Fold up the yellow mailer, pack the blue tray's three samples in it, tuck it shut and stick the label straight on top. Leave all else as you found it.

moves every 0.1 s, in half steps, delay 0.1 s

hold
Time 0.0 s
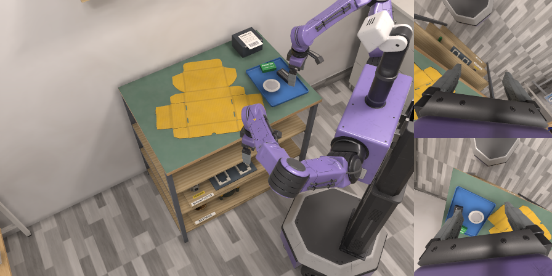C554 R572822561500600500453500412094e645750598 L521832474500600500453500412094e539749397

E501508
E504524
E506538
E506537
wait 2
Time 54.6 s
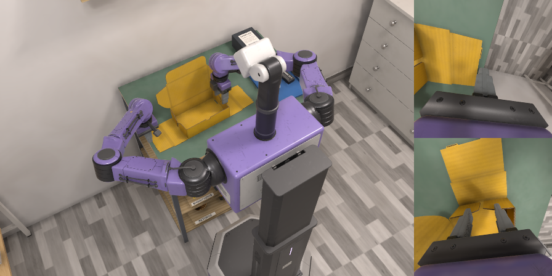C554 R492854563499600501553501415050e575794552 L413864512499600501415500447000e400783434

hold
hold
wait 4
L496504507
hold
hold
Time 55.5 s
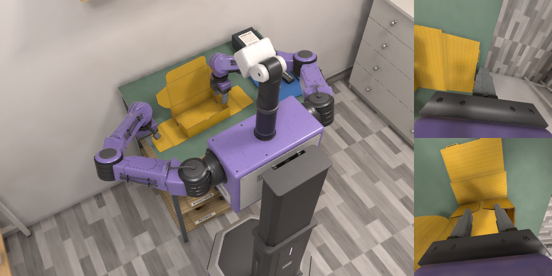C554 R492854563499600501553501415050e575795552 L412866512500600501416500446000e400783435

hold
L499516509
L501526510
L506526513
L511518513
L512510514e504510509
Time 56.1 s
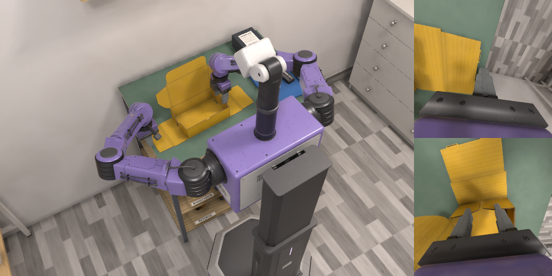C554 R492854563499600501553501415050e575795552 L413869513500600500416500446000e401784436

L512508514
L509506512
L507502511
L507494511
L509484512502500497500
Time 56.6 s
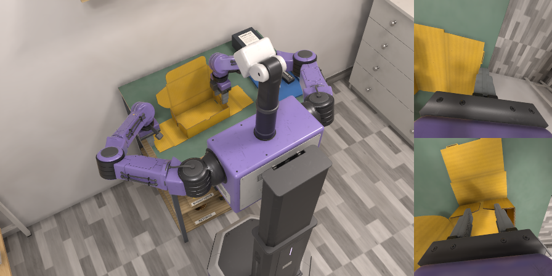C554 R492854563499600501553501415050e575794552 L414869514499600500416499446000e401785437

L512474514509500485500
L516466516518500471500
L523464521524500461500
L528464524527500455500
L536468529528500454500
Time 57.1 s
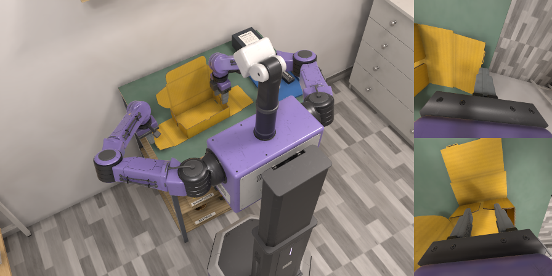C554 R492854563499600501553501415050e575794552 L416863515512599508417514447000e400784431

L542476535528500454500e496524467
R500530504 L551492540527500455500
R501530505 L556514543525500459500
L551538540
L531544530506500490500
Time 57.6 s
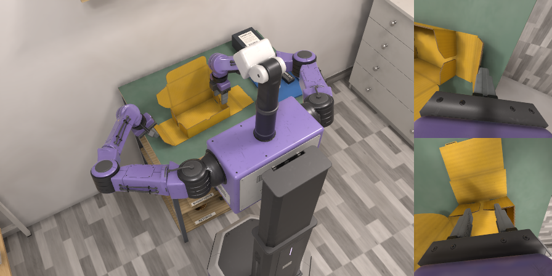C554 R491854562499600501553501415050e575795552 L424860520539589525425546452000e399789427

L516546516494500510500
L510546511484500523500
L511548509481500528500
L514552508480500525500
L519546511484500518500e509508538
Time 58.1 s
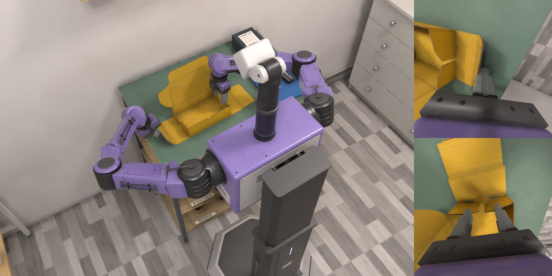C554 R491854563499600501553501415050e574795552 L425863521532592523422539450000e400787432

R498508511498500499500 L498506511498500499510 B500500500
L485472514508498495505
R499508509 L477470503
R496510502
R499510502500500500500 L496498500500500500500
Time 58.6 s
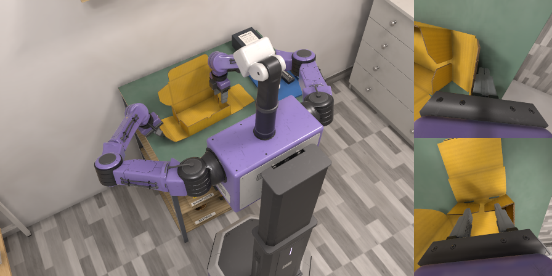C554 R491853564499600500552501415052e574794552 L425864523531593522422537450000e400788431

hold
hold
R505510510498498499500 L499502502
R513512517 L501504503
R515518518 L508512507502502492500
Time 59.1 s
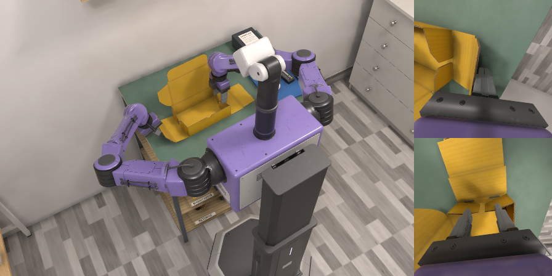C554 R491853564499600500553501415051e575794552 L425864522530593522422537450000e400788431

R512526514 L513520510503502488500
R508534510 L518528513501502491500
R505538508 L519528514497500501500
R505538508498500496500 L522522518491500511500
L520512517488500516500
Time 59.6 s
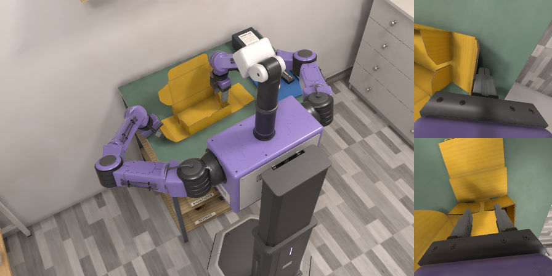C554 R492854565498600501554502416050e575794552 L427866523535591522423541451000e401790433

L516502517488500516500
R508536507 L508494514493500512500
L507486511496500507500
L507478511
L511472513501500498500
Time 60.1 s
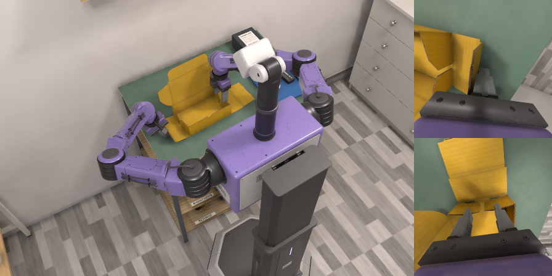C554 R492854565499600500554501416050e575794552 L430866525526595517420531449000e402787438

L512470514501500494500
L511478513
hold
hold
L502500508
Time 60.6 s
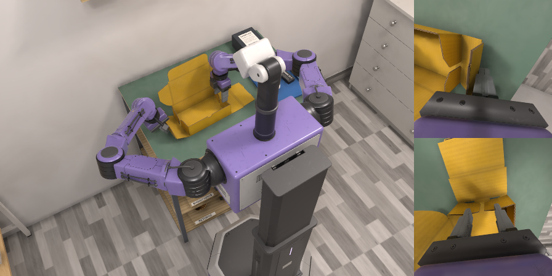C554 R492854565499600500554501416050e575794552 L431861526528594518421533449000e402785438

hold
hold
L502500508501500498500
L511490516505500491500
L522478525510500483500
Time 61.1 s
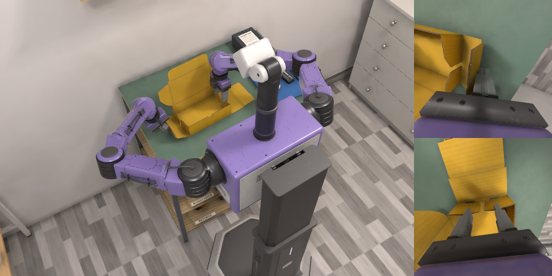C554 R492854565499600500554501416050e575794552 L432861526528594518421534449000e401785438

L532470531517500473500
L540466534521500466500
L539460533524500461500e496526472
Re500520496 L534456530525500459530e496530467
L523462523526500457500
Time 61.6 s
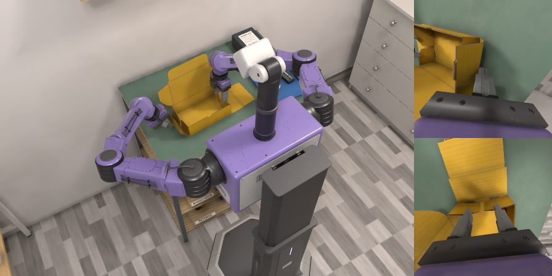C554 R492854566499600500554501416049e575794552 L438854530546584529429554455000e401788434

L516476519526500457540
L517498522527498460520
L522514525522498467505
L535520531509498485500
L539516533495500504500
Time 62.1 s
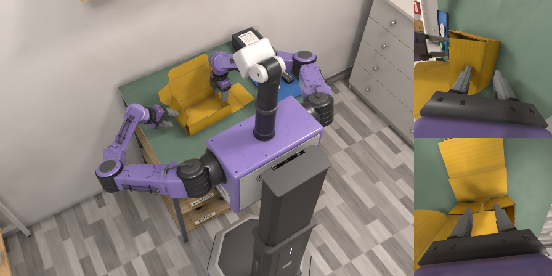C554 R492854565499600500554501416050e575795552 L442851533565563542447578466049e401796430

L531512526490500513500
hold
hold
hold
hold
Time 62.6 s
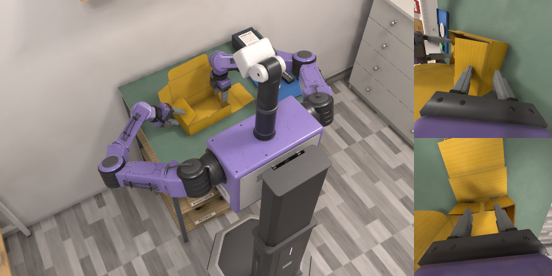C554 R492854565499600500554501416050e575795552 L447852536562567540444574463048e402794435

hold
hold
R507520511 L507510511492500516497
R510506515 L514516515488500532500e504472533
R509502517 L518526516488500547500e506464544
L518534513491498550500
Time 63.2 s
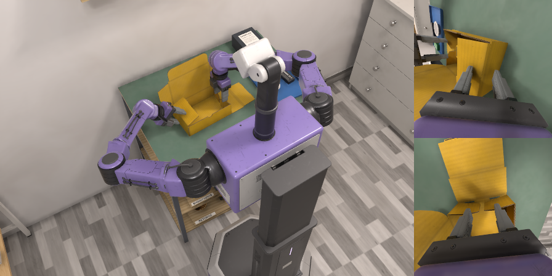C554 R492853567499600500554500416051e575794552 L449853538553576537435565461046e402791438

L513538506496496553500
L508538498497494555497
L503534495499494556500
L501530494500492554493e514466539
L500526493501490552500e518474544
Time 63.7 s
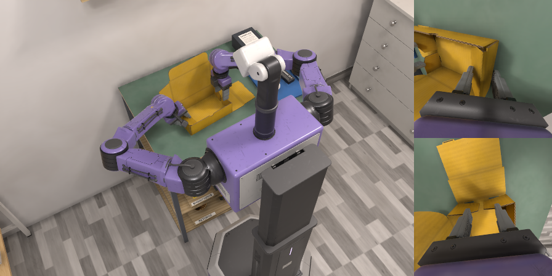C554 R493853567500600500554500416052e575794552 L451859538525589537419541457036e404784444

Re498506499 L498526492504488551490e519482542
L495524490506486552500e521484543
L491520488508486552473e523490544
L489516484511484551500e522494541
R498502499 L488514481512486547500
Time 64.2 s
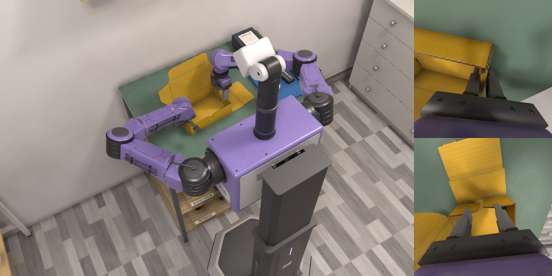C554 R493853567499600500554500416051e575795552 L450862536486590541415509449016e408779454

R486472496500500500500 L491512483511492532500
R470444489502500501500
R437436476505500503500
R409452461505500503460e420474496 L498514496501502503500
R387476451505500503460e402486488
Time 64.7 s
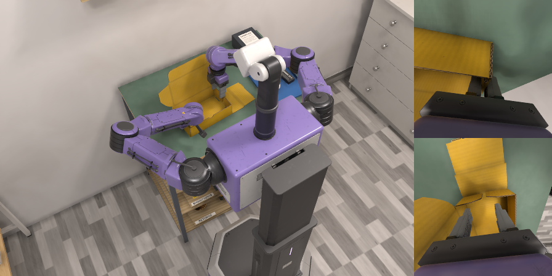C554 R488846565498600501554502416052e573791553 L449862534472585544416500445013e410779457

R378490450505500503460e391498479
R377496449505500503486e389500470
R378498447505500503500e389498463
R377500444507500504500e387498455
R379504441507500504500e394498447
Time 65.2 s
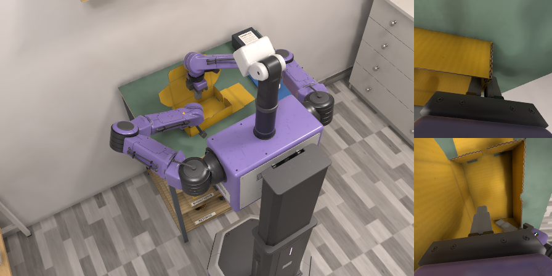C554 R464843555497600505554505416000e552789549 L449862534471585545416500445013e411779458

R386520441507500504500e398506441
R398534445506500506500e408512440
R426544460e434518451
R456544476
R482532491
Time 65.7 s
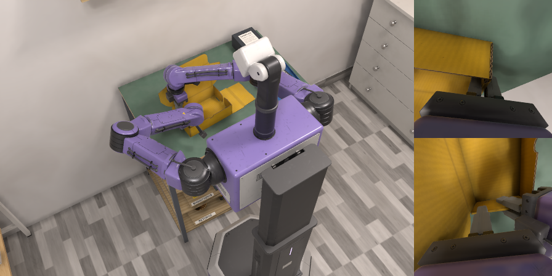C554 R445848545495600508554510416000e532790538 L449862534471584545416500445013e411779458

hold
R499508502500500500500
hold
hold
hold
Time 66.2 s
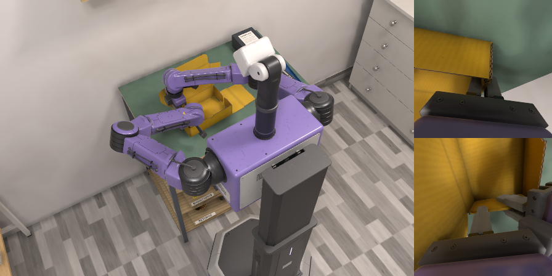C554 R443851544494599508554510416000e530792536 L449862534471584545416500445013e411779458

R499512502 L500514496498502499509
R499522502
R499528502 L499516497
R499534502 L499518497
R499538502 L498520499
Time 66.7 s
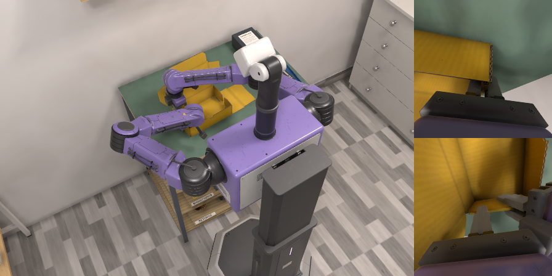C554 R443851544494599509554511416000e530792536 L449863534471584545416500446014e411779458

R499540502 L498522499
L497520501
R499540502 L497518501
hold
hold
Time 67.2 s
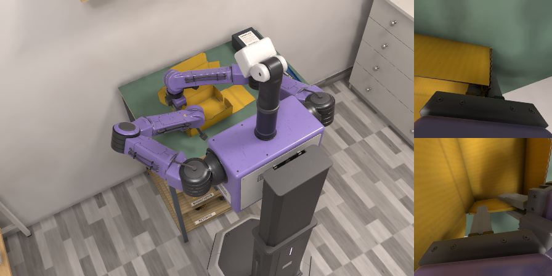C554 R443851544493599509553512416000e530792536 L449865534470584545416500446014e411780458

hold
hold
R499542502 L496514502
R499544502 L496516502
hold
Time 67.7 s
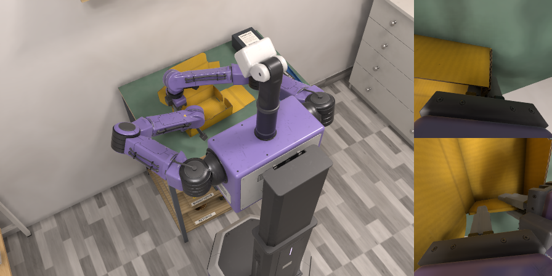C554 R444851544493599510553512416000e530792536 L449865533471584545416500446014e411780458

L496516502
hold
hold
hold
hold
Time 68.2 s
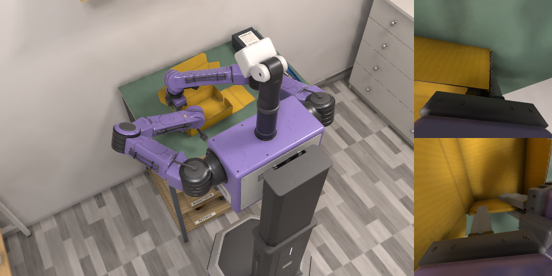C554 R444852544493599510553512416000e530792536 L450865533470584545416500446014e411780458

L495500504498500499510
R497544501 L496490502498500499503
L495486504
hold
hold
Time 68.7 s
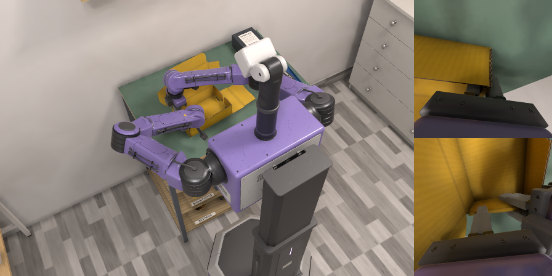C554 R443852544493599509553512416000e530792536 L450863533470584545416499446017e411779458

hold
L494504506
hold
hold
hold
hold
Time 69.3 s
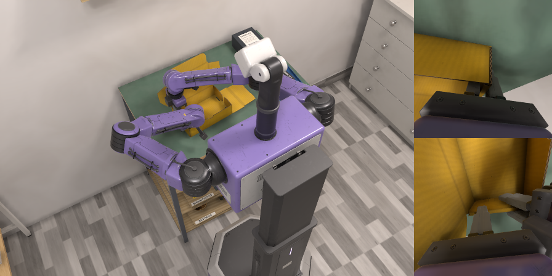C554 R443852544493599509553512416000e530792536 L449863533471585545416499446017e411779458

L492506505
hold
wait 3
L495506504498500499511
hold
hold
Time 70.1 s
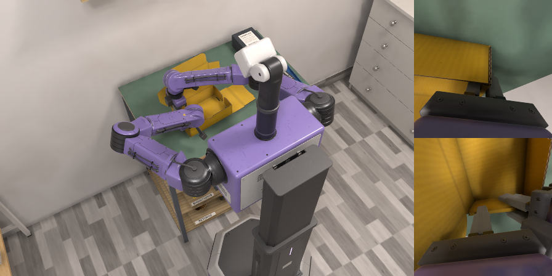C554 R443852544493599509553511416000e530792536 L449863533471585545416499446025e411779458

hold
L502488497e492500490
Re499516495 L510460483e489482484
R501528503 L522428464e485462475
R501502503e502504501 L529402452e484440472
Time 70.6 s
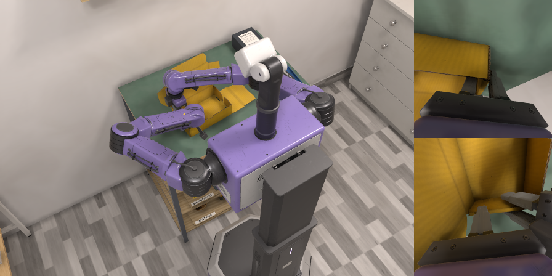C554 R443852544493599509553511416000e530792536 L451858530471585544416500446028e409777456

R515480507e517492515 L528408454
R538462511e540486534 L519438469
R563450519e562482549
R582452524 L507490492
R590466533500510500500 L503494502497508501500
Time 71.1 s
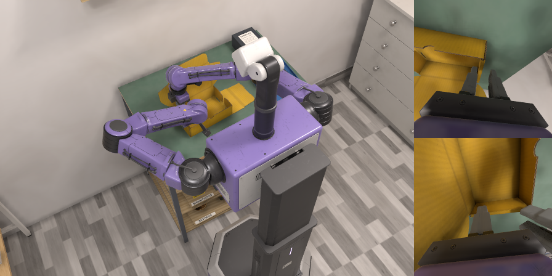C554 R449847546494599509554510416000e535791540 L454846524471585544416500446028e408770452

R590482540497524501500 L498490511492522502500
R590494545496540500500e584492539 L495486520486536503500
R589500547496548500500e581494533 L494482525482544503500
R590502548496552500500e579498527 L500484528482546503500
R590502548496552500500e582492524 L505488531482546503500
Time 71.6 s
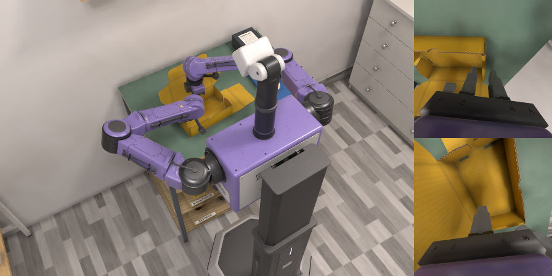C554 R468844555495600508532509406000e555788550 L454844528479588542406494465028e407768451

R589502549496552500500e579490520 L509494531481548505500
R589504549496552500500e577490516 L511496532481548505500
R589502549496552500500e579488513 L511498532481548505500
R589502547496552500500e579492508 L511498532482548503500
R589502547496552500500e574492505 L512500531482548503534
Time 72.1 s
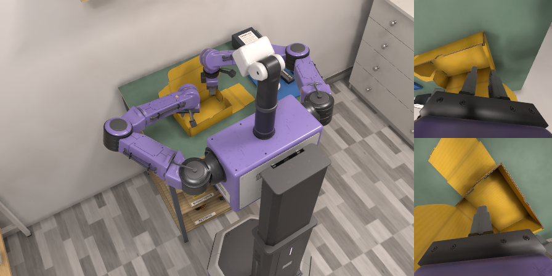C554 R486844564497600506497506400000e571786553 L456843534489593535401489498028e409769454

R589502547496552500500e579492501 L512504531482548503500
R589504547496552500500e574496498 L513508529482548503500
R589506549497550501500 L513512529482548503500
R588514548497550501500 L511514528484548504500
R585524549497550501500 L511520525482548506500e523524535
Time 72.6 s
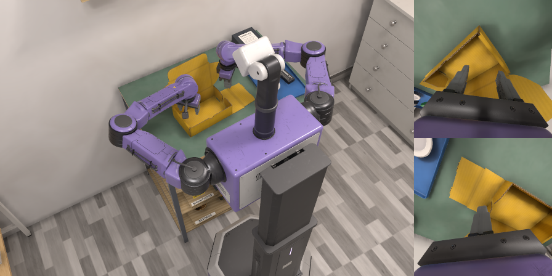C554 R503845574499600505463504407000e586785553 L458844540497597525406489531062e412771460

R581532547496552500500 L510522522482548506500e523528532
R579540548496552500500 L507526519481546505500
R576546548496552500500 L506530513482546503500
R573552546496552500500 L505532510482546503500
R564562541497552501500 L505534508482548503500
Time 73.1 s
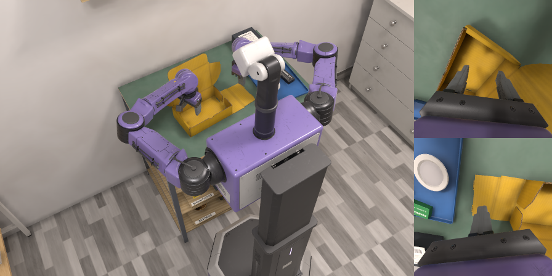C554 R519852583500600502433501426000e596786551 L460849544500599513421492561062e417776466

R549574532497552501500e517526491 L503532507481548505500e526528530
R531578521497542501500 L502534504484546504500e527530528
R517572510497528501500 L502532504484540504500e526528523
R507554504 L501534503489530503500
L501534503492518502500
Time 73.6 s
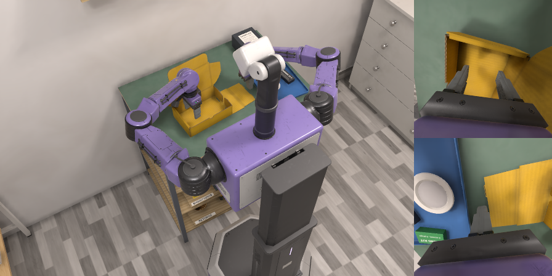C554 R526865588500600500416500446000e598790550 L460855545500600502441498581062e421781470

L501540503
L502548501
L502550501
L502548501
L500542500e504526500
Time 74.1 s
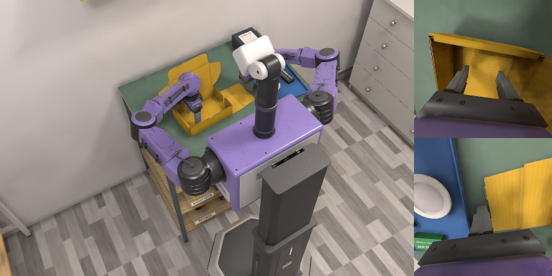C554 R526868588500600500416500446000e597791550 L460865545500600499446500584062e425786473

L500534500e503524499
L498530499
L500528500
L500530500
hold
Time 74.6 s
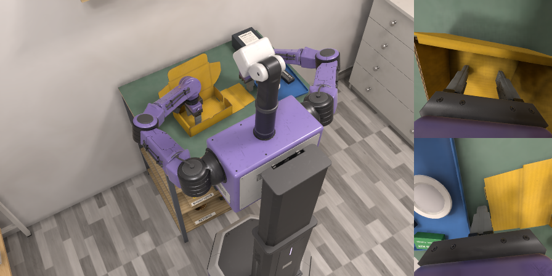C554 R526867587499600500416500446000e598792550 L460868545500600500446500584062e426789473

L500530500500500500500
hold
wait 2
R497512505500498500500
R495518504499496497500
R490520501
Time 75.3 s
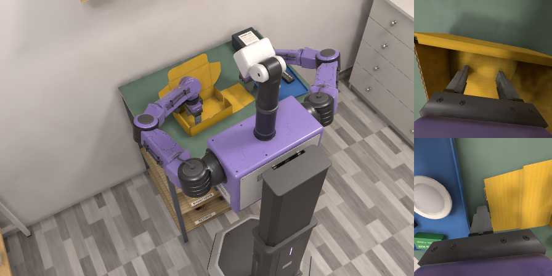C554 R526868587500600500416500446000e597792550 L460868545500600500446500584062e426789473

R485512498
R481510496500498500500
R481510493
R483506494 L500530500
R486504496
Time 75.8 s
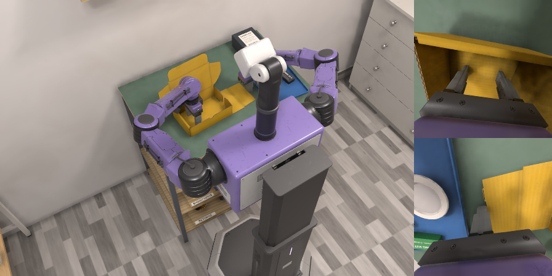C554 R525869587501600501417501444000e596792550 L460868545500600500446500584062e426789474

R488494497
R486486496495500504500
R483474494489500514500
R477466491481500528500
R471464487474500538500
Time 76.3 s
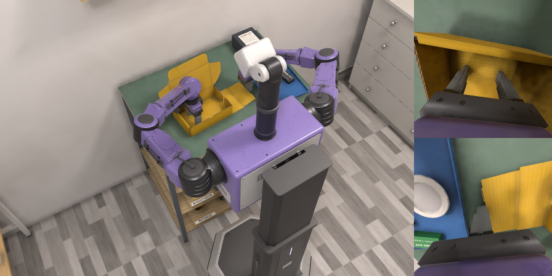C554 R524866586498600499417498445000e596791550 L460868545500600500446500584062e426789473

R466464482471500543500
R460468478469498544500
R454474475470498542500e522518487
R458488477478498533500e509520494
hold
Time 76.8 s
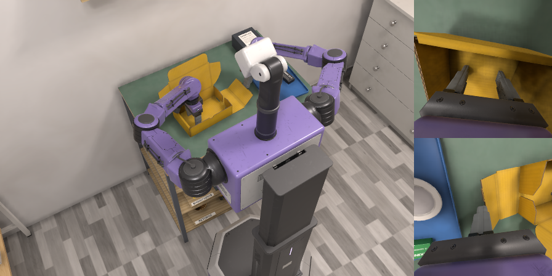C554 R520857583470593481422464448000e603791548 L460868545500600500446500584062e426789473

hold
R484516495
hold
hold
R498510503501500494500
R511504509507500485500
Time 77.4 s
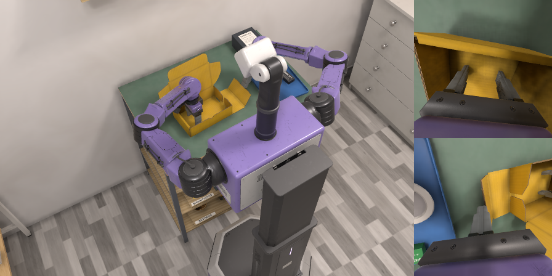C554 R518857582466592479424460449000e604792547 L460868545500600500446500584062e426789473

R522512518514500476500
R529518522518500471500
R524518519515500476500
R515512514
hold
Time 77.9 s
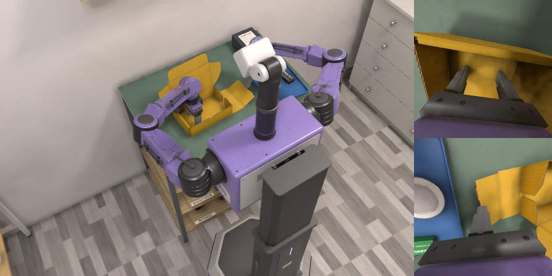C554 R522858585479597486420475446000e603790548 L460868545500600500446500584062e426789473

L500530500
hold
R497504505 L498530499
R502514508502500497500
R510530515504500493500
R513544517505500491500
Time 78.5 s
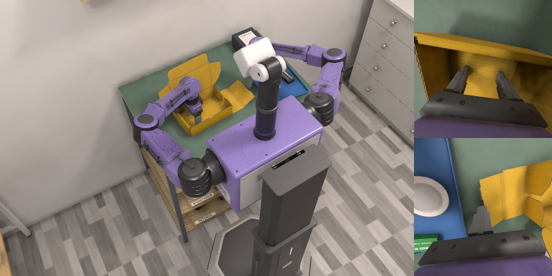C554 R524860586482598489419479446000e602790548 L460868545500600500446500584062e426789473

R507554511502498497500
R495546504498500503500
R488530497493500508500
R483506494492500509500
R483486494491500511500e504506498
